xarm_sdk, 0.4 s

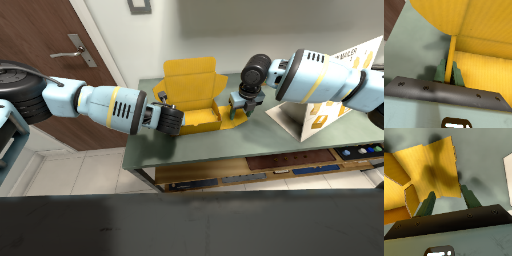R 532 -216 47, 2 -9 -100, 14 -99 9, 63. L 540 92 24, 64 17 -74, 13 -98 -11, 14. Base. Head -1 55. Camera 178 -2 469, 57 -1 -82, -2 -100 0
right.set_servo_cartesian([531.8, -216.4, 47.2, 174.9, -0.2, 7.9])
right.set_gripper_position(484)
left.set_servo_cartesian([540.0, 92.2, 23.9, -171.3, -41.2, 1.9])
left.set_gripper_position(107)
base.move(0.0, 0.0, 0.0)
head.move(-1.2, 55.4)

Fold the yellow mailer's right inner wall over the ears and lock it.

right.set_servo_cartesian([535.9, -231.7, 14.5, 184.8, 0.1, 8.1])
right.set_gripper_position(461)
left.set_servo_cartesian([542.9, 94.6, 7.6, -168.3, -43.3, 1.2])
left.set_gripper_position(76)
base.move(0.0, 0.1, 0.0)
head.move(-1.3, 55.3)
